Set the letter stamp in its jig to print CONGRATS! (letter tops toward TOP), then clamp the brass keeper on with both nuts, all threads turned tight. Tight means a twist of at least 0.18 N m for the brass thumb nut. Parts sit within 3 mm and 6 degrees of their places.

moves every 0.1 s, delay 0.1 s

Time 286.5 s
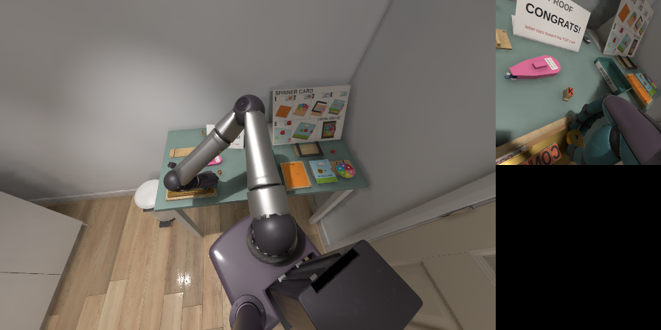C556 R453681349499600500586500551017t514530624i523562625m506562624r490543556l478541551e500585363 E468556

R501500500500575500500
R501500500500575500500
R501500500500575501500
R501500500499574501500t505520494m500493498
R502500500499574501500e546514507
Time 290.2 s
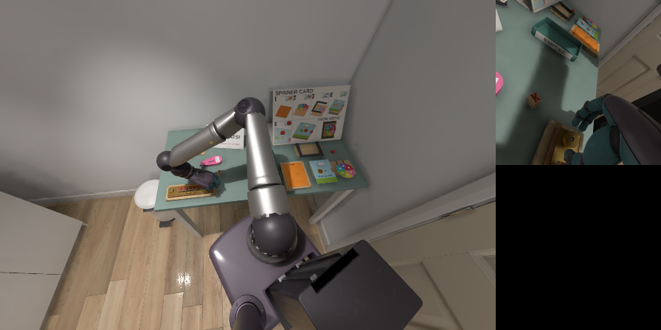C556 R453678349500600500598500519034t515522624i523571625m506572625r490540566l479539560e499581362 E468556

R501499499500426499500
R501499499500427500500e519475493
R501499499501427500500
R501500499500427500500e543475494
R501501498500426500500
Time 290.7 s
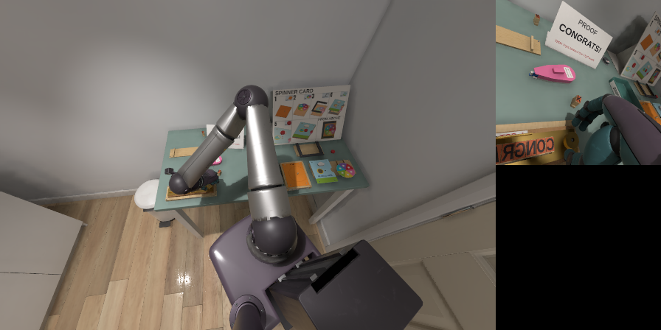C556 R453678350500600500529500596034t515522624i523571625m506572625r490540566l479539560e507570358 E468556

R502504498500427500500e561479490
R502507498500427501500e563483488
R503510498500431501500t500504500i500497500m500496500e558489488
R503507499500450501500e540494490
R503504499i500497500m500496500
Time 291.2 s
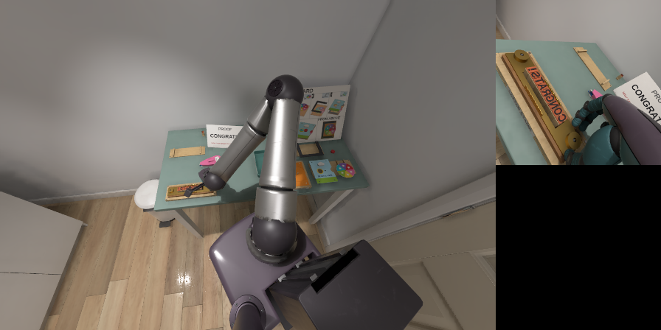C556 R453681349501600501430500572031t515524624i523570625m506570625r490540566l479539560e529563354 E468556

Rt500503500i500497500m500496500
Rt500503500i500497500m500496500
Rt500503500i500497500m500496500
Rt500503500i500497500m500496500
Rt500499500i500497500m500496500
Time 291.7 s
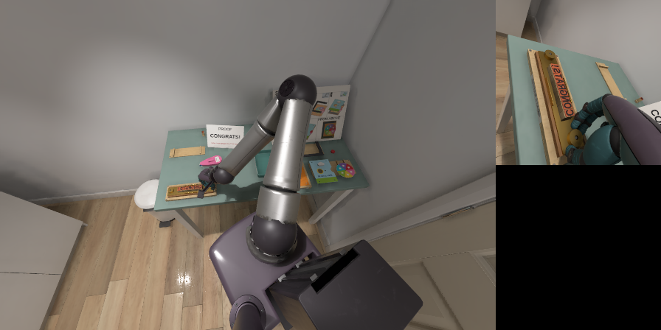C556 R453681349500600501421500561022t515528624i523565625m506564625r490540566l479539560e531563353 E468556

R500499500500500500500i500497500m500501500
Ri500496500
Rt500501500i500501500m500499500
R501500499t501510498i500498499m500494499r500500499l500500499
Rt501516496i499495498m499491497r500500497l500500497
Rt501510498i500497499m499495498
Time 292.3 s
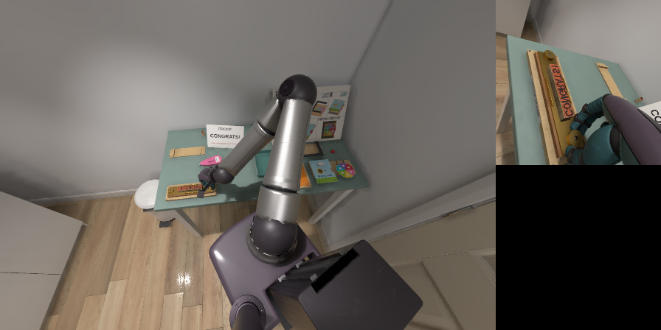C556 R453681349500600500421500561019t515528624i524563625m507563625r490540565l479539559e531563353 E468556

Rt501510498i499496499m500495498r500500497
Rt501512497i499495499m500494498r500500497l501501498
Rt502513496i499494498m500493497l501501498
Rt502515496i499493498m500492497r500500497l501501498
Ri499492498m500491497r500501497l500500498
Rt502516496l500500498
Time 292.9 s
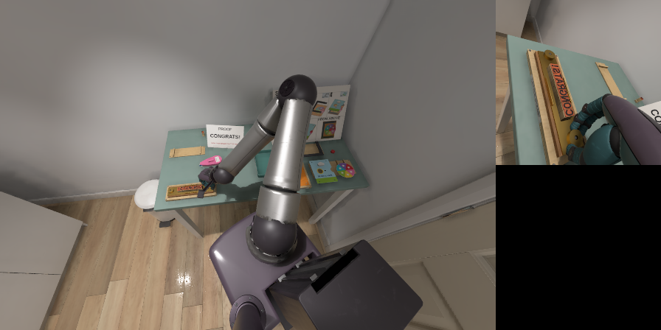C556 R453681349500600500421500561018t515529624i523563625m507562625r490540560l479540555e531563353 E468556

Rt502516495r500501498l500500498
Rt502517495r500501498l500501498
R500500499500504500500m499491496
R500500499500524500500t502518494i499492497r499501499
R500500499500547500500r499501499l500501499e465519516
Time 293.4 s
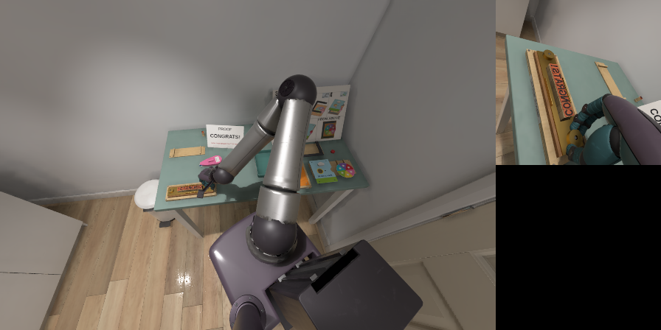C556 R453681349500600500426500567017t515529624i524562625m506562625r490541557l478541552e530564354 E468556

R500500500500565500500t502519494i499491497m499490496
R500500500500572500500t503521493r500501499e440532519
R500500500501574500500
R500500499501574499500r500501500e446534512
R500500499501574499500
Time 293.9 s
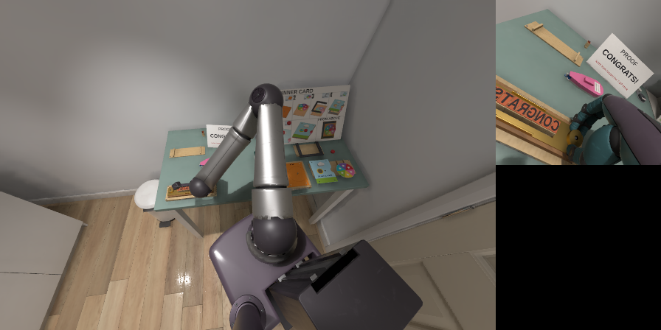C556 R453682350499600500517500599017t514529624i524562625m505561625r490543556l478542551e508576361 E468556

R500500499500574499500
R501500499500574500500e478531506
R501500499500574500500
R501500499500574500500
R501500499499574500500e507524507
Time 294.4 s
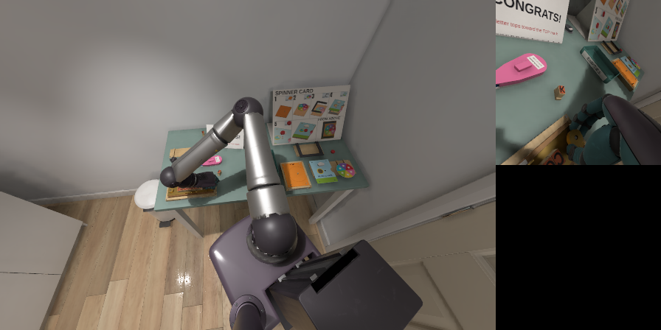C556 R453682349500600501595500531017t514530624i524562625m505561625r490543556l478542551e500587364 E468556

R501500500499575500500
R501500500499575500500
R501500500500574500500e536515507
R501500500500574501500
R501500500500574501500
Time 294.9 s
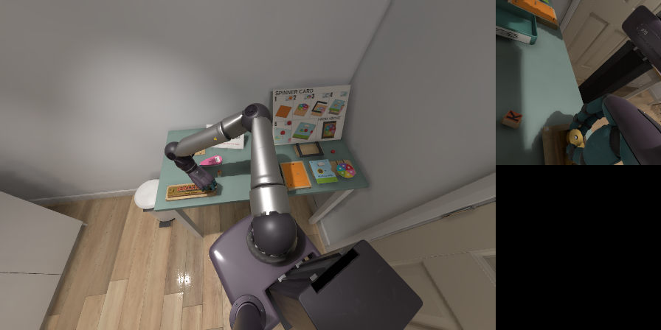C556 R453682349501600501578500438017t515530624i524562625m505561625r490543556l478542551e507593366 E468556

R502500500500574501500
R501500499500574501500e563501495
R502500499500574501500i498490497
R501500499500574501500
R501500500500570501500t502516496i498493498m500493497
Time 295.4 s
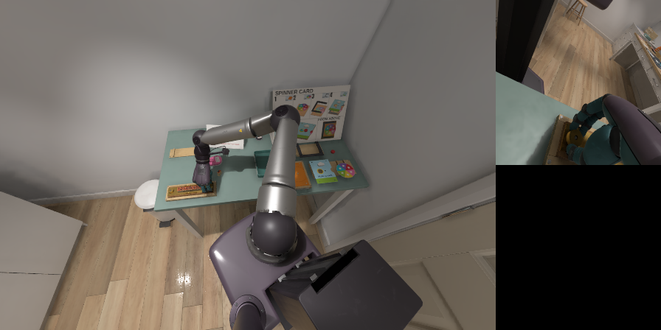C556 R453682349501600501470501404017t514530624i524562625m505561625r490543556l478542551e536593364 E468556

R501500499500550501500t501505499i500498499m500497499
R501500499500527502500t500499500i500501500m500501500
Rt500497500i501503500m500503500
R501500500t501496500i500505500m500505500
Rt501493500i500508500m500510500r500498504l501498502
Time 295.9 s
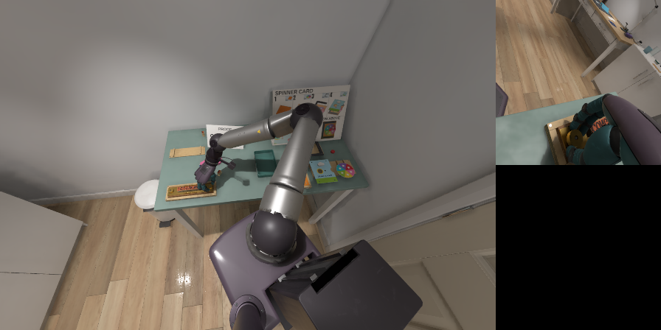C556 R453682349500600500432500426023t514526624i524565625m505564625r490543556l478542551e546589360 E468556

R500500500500500500500t501495500m501511500r500499504l500499503
R500500499t500498500m501510500r500498507l500499504
Rl500499503
Rr500500504l501497504
Rm500501500r500500502l501498503
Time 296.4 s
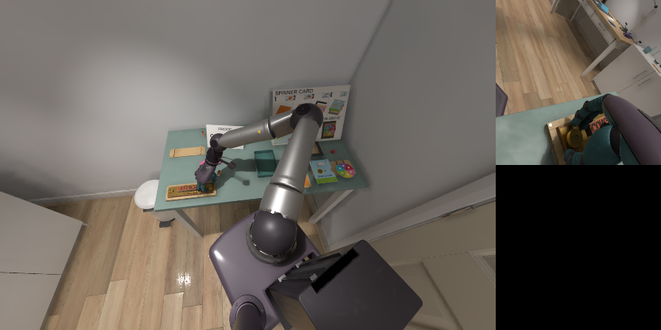C556 R453682349500600500432500426036t515522624i524571625m506575625r490541563l478539556e546589360 E468556

Ri499500501m500499501r500500502l501500503
Rl500500502
Rm500498501r500500501
Ri500501500m500498500l500500501
Rm500497500
hold
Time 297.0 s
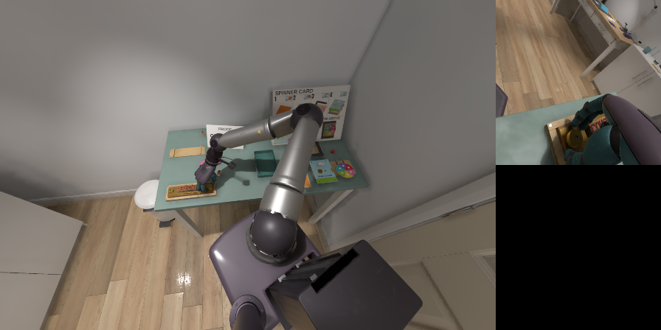C556 R453682349500600500432500426035t515522624i523571626m506573625r490541566l479539559e546589360 E468556

R500499500500496500500m500497500
R500495500500476500500
R500491499500453500500
R500489499501435500500
R500491499501428499500m500501500
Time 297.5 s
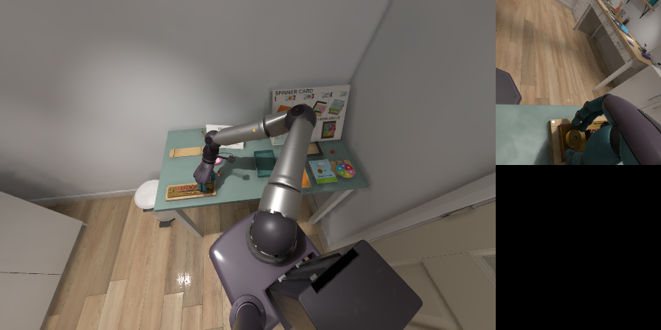C556 R453680349499600500459500409034t515522624i523572626m506571625r490541566l479539560e542591362 E468556

R499493499500426499500
R499496500500426499500
R499498500500426499500
R500499500501426499500e446497499
R500499499501426499500
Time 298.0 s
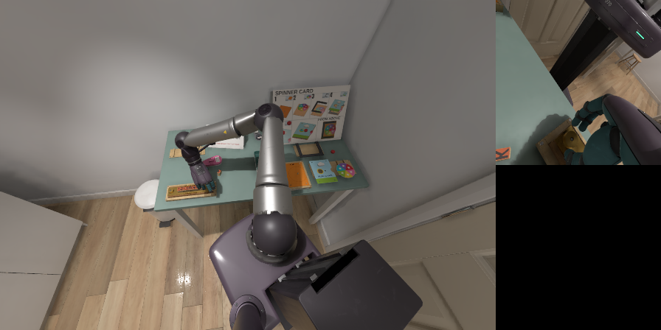C556 R453678349499600500562501421034t515522624i523572626m506572626r490541566l479539560e517594366 E468556

R500499499501426499500e455478490
R500499499501426499500
R500499499501426499500
R500499499501426499500
R501499500501426499500
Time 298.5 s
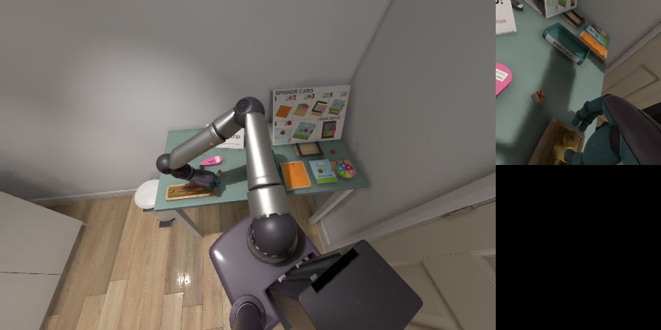C556 R453678349499600500596501529034t515522624i523572626m506572626r490541566l479539560e500583363 E468556

R501498499501426499500e508476493
R501498499500426499500
R501499499500427500500
R501500499500427500500e542472492
R501502498500427501500
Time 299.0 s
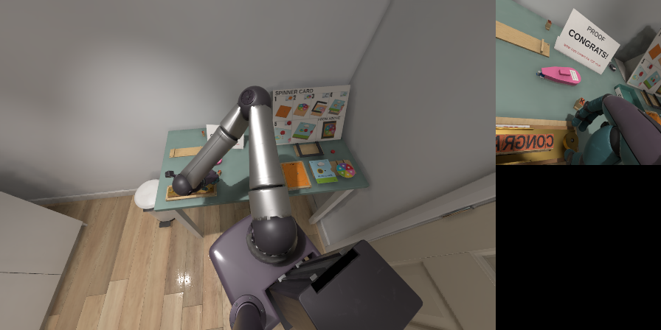C556 R453678350500600500529500596034t515522624i523572626m506572626r490541566l479539560e505575360 E468556

R501504498500426501500e561478489
R502507498500426501500e564482486
R503509498500430500500t500505500i500495500m500495500e558487486
R503507498500451500500e539492489
R502503499500474501500t500505500i500494500m500494500e521497494
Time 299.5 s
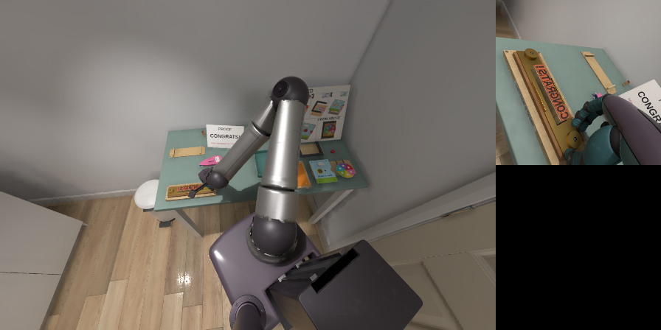C556 R453681349501600501425501567027t515525624i523568626m506568626r490541566l479539560e530564354 E468556

Rt500504500i500494500m500494500
Rt500504500i500494500m500494500
Rt500499500i500494500m500494500
Rt500503499i500498499m500498499
R501500499t501512497i499495498m500495497r500500498l500501498
Rt502521494i499492497m499492496r500500497l501500497
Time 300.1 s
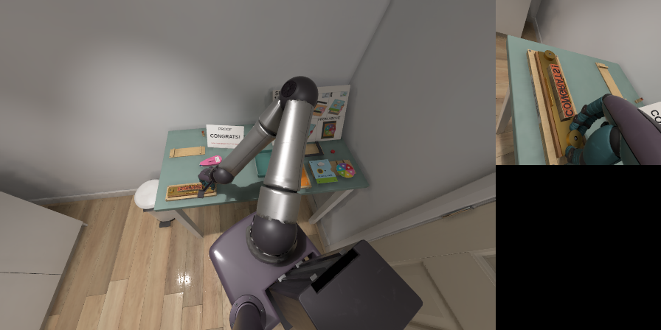C556 R453681349500600501421500561020t515527624i524562626m506562626r490541566l479539560e533564354 E468556

Rt502522493i498490497m499490496l501500497
Rt503521493i498489497r500500497l501501497
Ri498488496m500489495r500500497l501500498
Rl500500498
Rm500490496r500500497l500500498
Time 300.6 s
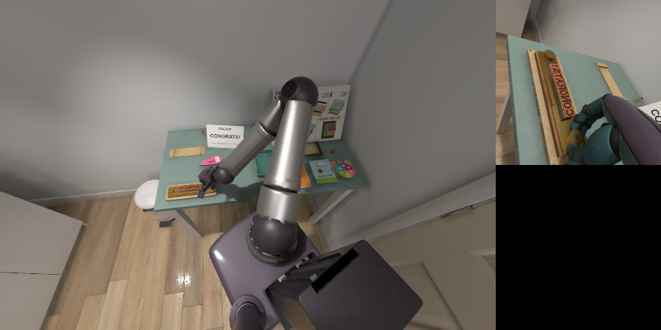C556 R453682349500600500421500561017t514530624i524562625m506562625r490540561l479539555e533565354 E468556

hold
Rt503521493r500501497l500501498
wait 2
R500500499500524500500r500501498l500501499
R500499499500549500500e464519517
R499499499500568500500
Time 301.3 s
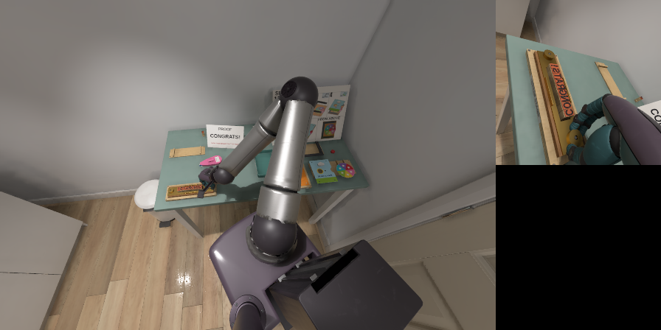C556 R453682349500600500430500571017t514530624i524562625m507562625r490542557l478541552e528567356 E468556

R500500500500573500500e439532520
R501500500501574499500
R501500499501574499500e446535512
R501500499500574499500
R501500499500574499500
